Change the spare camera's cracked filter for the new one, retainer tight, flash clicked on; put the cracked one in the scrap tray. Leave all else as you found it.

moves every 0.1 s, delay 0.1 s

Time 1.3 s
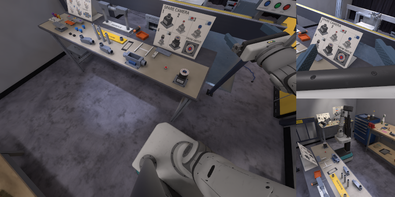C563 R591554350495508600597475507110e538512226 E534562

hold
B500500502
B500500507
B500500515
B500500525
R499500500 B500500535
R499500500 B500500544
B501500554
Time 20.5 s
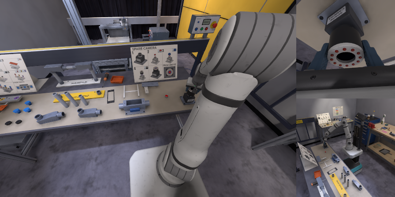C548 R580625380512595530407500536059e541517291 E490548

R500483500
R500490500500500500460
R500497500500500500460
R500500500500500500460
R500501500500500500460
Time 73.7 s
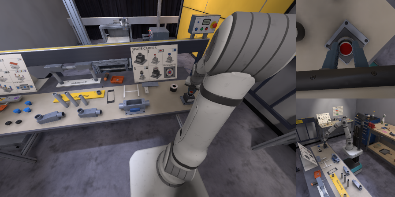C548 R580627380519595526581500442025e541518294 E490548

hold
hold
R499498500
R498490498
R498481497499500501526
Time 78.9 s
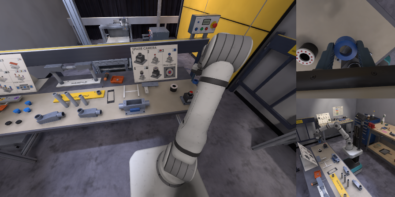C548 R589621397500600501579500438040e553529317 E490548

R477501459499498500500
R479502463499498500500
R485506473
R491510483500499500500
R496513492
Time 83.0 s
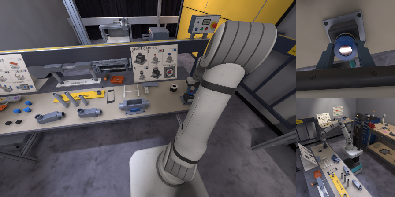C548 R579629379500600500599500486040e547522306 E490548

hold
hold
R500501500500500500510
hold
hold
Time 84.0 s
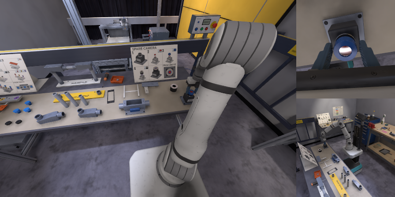C548 R579630379500600500597500525050e547522306 E490548

R499500500500445500500
R500500500500445500500
R500500500500445500500
R500499500500445500500
R500499500500444500500
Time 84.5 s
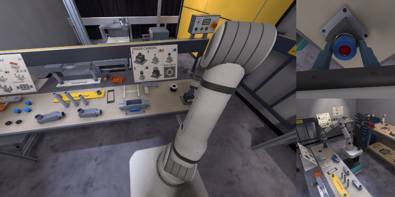C548 R579630379500600500528500596050e547522307 E490548

R500500500501445500500
R500500500500445500500
R500500500500445499500
R500500500500445499500
R500499499500445500500
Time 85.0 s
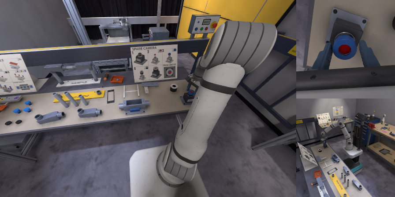C548 R579630379500600500431500572050e547522306 E490548

R500499500500445500500
R500500500500445500500
R500500500500445499500
R501500500500445499500
R500500500500444500500
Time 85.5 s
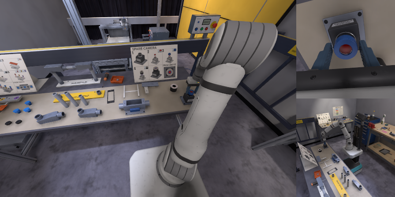C548 R579629379500600500403500477050e547522306 E490548

R500500500500444500500
R500500500500445499500
R500499500500445499500
R500499500500445500500
R500500500500445500500
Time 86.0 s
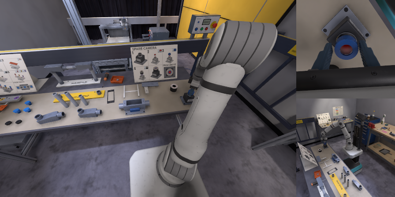C548 R579629379500600500472500404050e547522306 E490548

R500500500500445500500
R500500500500445499500
R500500499500445499500
R500500499500445500500
R500499500500457500500
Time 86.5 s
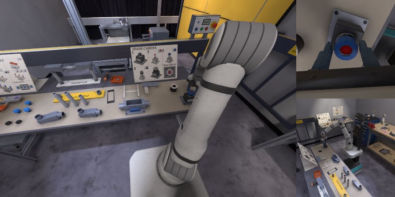C548 R579629379500600500568500427050e547522306 E490548

R500499500500479500500
R500500500
hold
R500500500500501500480
hold
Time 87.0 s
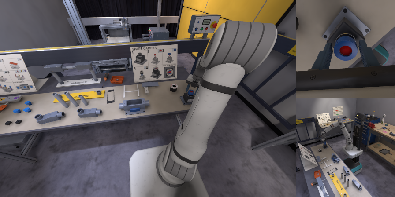C548 R579629379500600500581500441050e547522306 E490548

hold
hold
hold
hold
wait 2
R500500500500523500500
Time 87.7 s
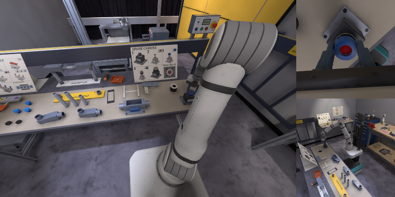C548 R579629379500600500580500441040e547522306 E490548

R500500500500546500500
R500500500500554500500
R500500501500555501500
R500500501501555501500
R500500501501555500500
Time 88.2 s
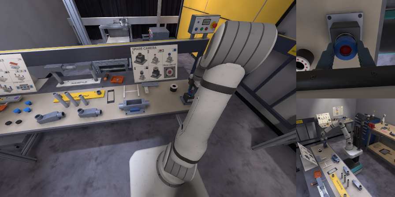C548 R579629379500600500497500400040e547522306 E490548

R500500501500555500500
R500500501501556500500
R500500502501556500500
R500500502501555500500
R500500502501555500500
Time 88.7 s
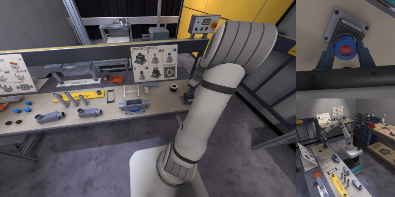C548 R579629379500600499412500452040e547522306 E490548

R500500502501555500500
R500500502501555500500
R500500502501555500500
R501500502501555500500
R501500502501555500500
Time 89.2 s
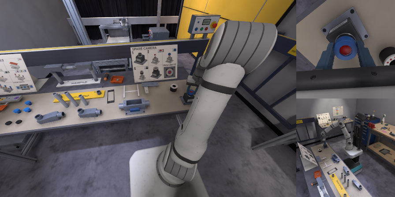C548 R579629379500600499414500551040e547522306 E490548

R501500502501556500500
R501500502501556500500
R501500502501555500500
R501500502501555500500
R501500501501555500500
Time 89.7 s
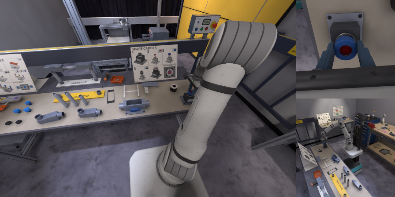C548 R579629379500600500502500600040e547522306 E490548

R501500501501555500500
R501500501500555500500
R501500501500555500500
R501501501501556500500
R501501500501556500500
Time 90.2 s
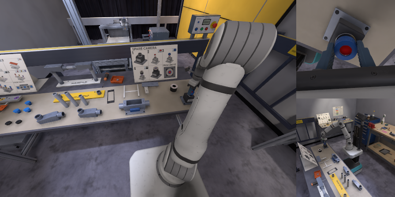C548 R579629379500600500587500549040e547522306 E490548

R501501500500555500500
R501501500500551500500
R501501500501532500500
R500501500500512500500
R500501500500502500500
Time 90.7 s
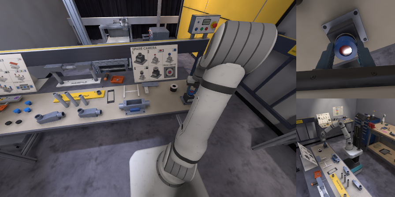C548 R579629379500600500598500480040e547522306 E490548

hold
R500501500500499500510
hold
hold
hold
R500499500500496500500
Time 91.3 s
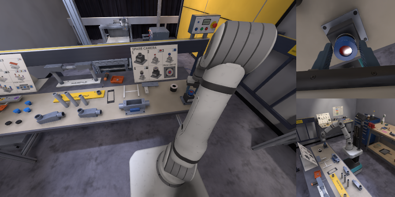C548 R579630379500600500598500481050e547522306 E490548

R500499500500477500500
R500500500500456500500
R500500500500447500500
R500500500500445500500
R500500500500445500500
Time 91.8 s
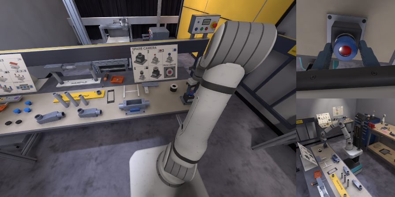C548 R579630379500600500585500553050e547522306 E490548

R500500500500445500500
R500499500500445500500
R500499500501444500500
R500500500501444500500
R500500500500445499500
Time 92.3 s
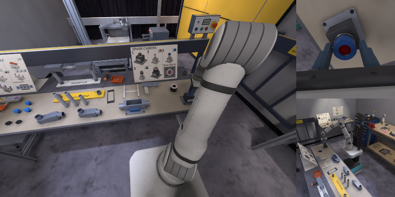C548 R579630379500600500496500600050e547522306 E490548

R500500500500445499500
R500500500500445500500
R501500499500445500500
R501500500500445499500
R500500500500445499500
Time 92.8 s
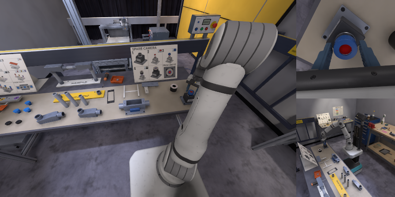C548 R579630379500600500412500547050e547522306 E490548

R499500500500445499500
R500500500500445500500
R500499500500445500500
R500500500500445499500
R500500500500445499500
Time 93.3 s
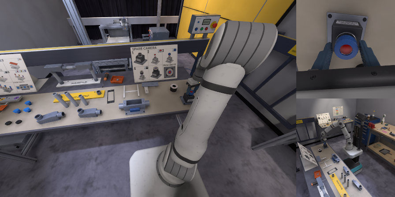C548 R579630379500600500415500448050e547522306 E490548

R500500500500445500500
R500500500500445500500
R500499500500445499500
R500499500500444499500
R500500500500444500500
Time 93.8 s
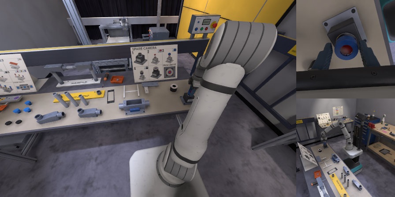C548 R579630379500600500503500400050e547522306 E490548

R500500500500445500500
R500500500500445499500
R500500500500449499500
R500500500500468500500
hold
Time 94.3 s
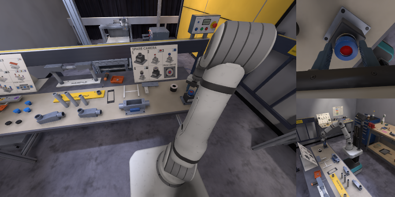C548 R579630379500600500580500440050e547522306 E490548

hold
R500500499500500500480
hold
R500499500
hold
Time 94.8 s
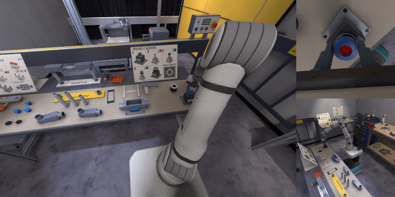C548 R579630379500600500581500441041e547522306 E490548

hold
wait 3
R500499501500523500500
R500499501500547500500
R500499501500555500500
R500499501500555500500
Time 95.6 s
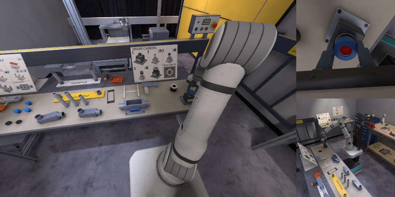C548 R579630379500600500548500412040e547522307 E490548

R500499501501556500500
R500499501501556501500
R500499501500556501500
R500499501500556500500
R500499502501556500500
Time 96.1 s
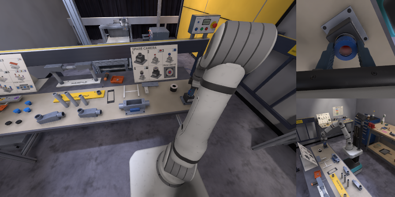C548 R579630379500600500448500415040e547522306 E490548

R500499502501556500500
R500499502501556500500
R500499502501556501500
R500499502501555501500
R500499502501555500500
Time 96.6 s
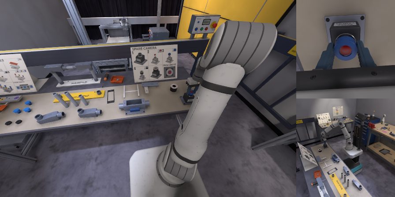C548 R579630379500600499400500502040e547522306 E490548

R501499502501556500500
R501499502501556500500
R501499502501556500500
R501499502501556500500
R501499502501556500500
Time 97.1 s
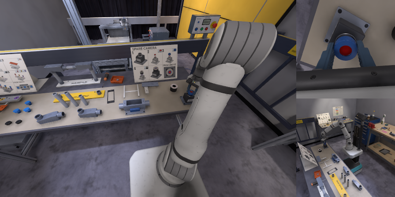C548 R579630379500600499451501587040e547522307 E490548

R501499502501556500500
R501499501501556500500
R501499501501556500500
R501499501501555500500
R501499501501555500500
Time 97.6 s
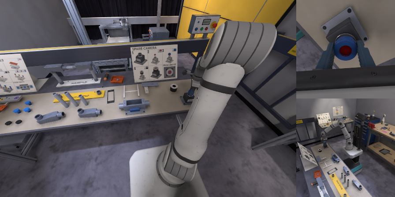C548 R579630379500600499551501586040e547522307 E490548

R501499501501556500500
R501499501501556500500
R501499501501556500500
R501499501501552500500
R501499500501532500500
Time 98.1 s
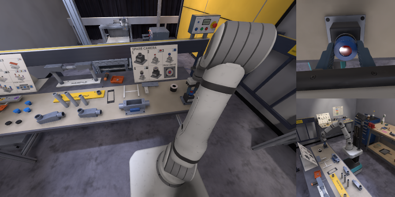C548 R579630379500600500600500500040e547522307 E490548

R500499500500511500500
R500499500500502500500
hold
R500499500500500500510
hold
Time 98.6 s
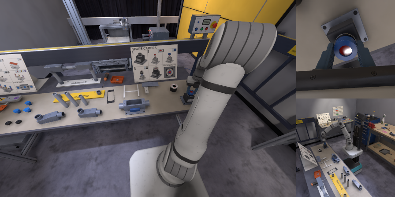C548 R579630379500600500598500481040e547522306 E490548

hold
hold
R500500500500497500500
R500500500500481500500
R500500500500464500500
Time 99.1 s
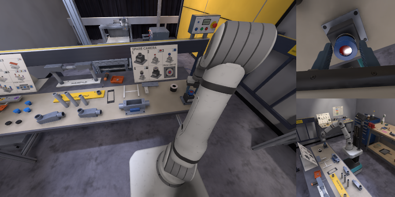C548 R579630379500600500600500493050e547522306 E490548

R500500500500456500500
R500500500500455500500
R500499500500455500500
R500499500501455500500
R500500500501455500500
